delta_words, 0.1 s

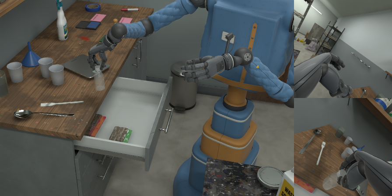R -211 877 1500, 0 100 1, -96 0 28, 18, tips 17 30 123, 25 65 125, 6 65 125, -14 58 121. L 172 696 1209, -92 27 29, 32 10 94, 62, tips 17 -8 124, 27 -86 125, 6 -88 125, -16 -88 121. Camera 1168, 1 57 82, 100 -2 0

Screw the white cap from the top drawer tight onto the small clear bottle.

R right 35 near 27 ccw 19 close 15t504526490i499484495m500490496r500500500 L left 25 down 42 away 19 tipaway 3 cw 5 tipleft 3 open 4t500503499i500498500m500500500r500500500
